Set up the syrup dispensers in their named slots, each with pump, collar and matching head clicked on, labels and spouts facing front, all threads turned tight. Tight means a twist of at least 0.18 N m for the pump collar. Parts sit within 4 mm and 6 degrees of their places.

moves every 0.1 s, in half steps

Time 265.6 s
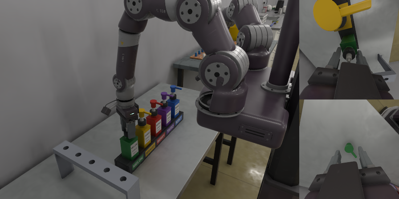C527 R590657555500600500519500402056e593533533 L473630434499600501559501419050e495507419

L501498497502388499500
L499498498502388499500
L501498497502388499500
L501498497500390500500
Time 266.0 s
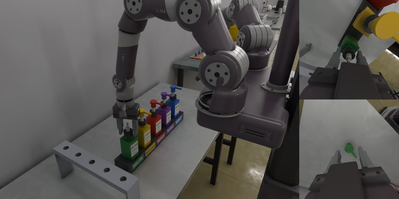C527 R590657555500600500519500402056e593533533 L473630434499600501599501488050e495507419

L499498498500388500500
L501500497502388499500
L501500497502388499500
L501498497502388499500
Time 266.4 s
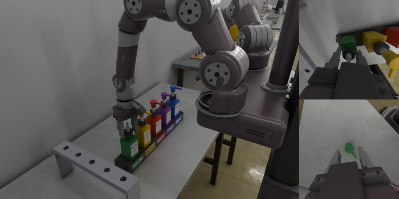C527 R590657555500600500519500402056e593533533 L473630434499600501577500564050e495507419

L501498497500388500500
L499498496500388500500
L501498497502388499500
L501498497502388499500
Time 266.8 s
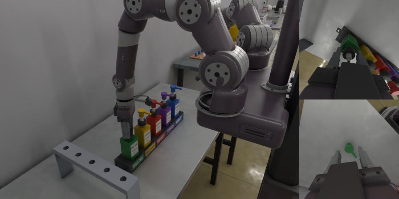C527 R590657555500600500519500402056e593533533 L473630434499600501505499600050e495507419

L501498497502388499500
L501498497502390499500
L501498497500388500500
L501500497500388500500
